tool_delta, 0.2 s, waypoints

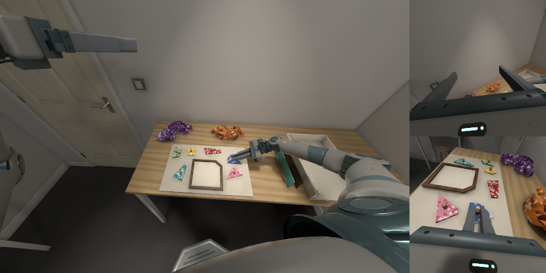R 189 731 504, -81 58 4, 5 0 100, 13. L -218 79 372, 48 24 84, 87 -2 -49, 128. Camera 1637, 0 73 69, 100 0 0

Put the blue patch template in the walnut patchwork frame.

R500500500500500500490 L500500500500500500500
